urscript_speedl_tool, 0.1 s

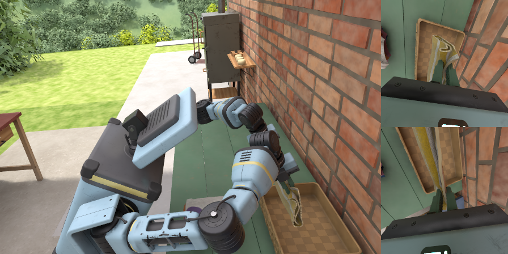R 280 638 750, 44 90 -1, 90 -44 1, 11. L 275 634 955, 44 90 2, 90 -44 2, 10. Base. Camera 1717, -4 45 89, 100 9 0

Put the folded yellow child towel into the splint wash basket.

speedl(in_tool([-0.007, 0.058, 0.042, -0.09, 0.00, 0.00]), a=5) # right
rq_move(239) # right
speedl(in_tool([0.001, 0.049, 0.038, -0.09, 0.00, 0.00]), a=5) # left
rq_move(242) # left
set_base([0.000, 0.000, 0.00])
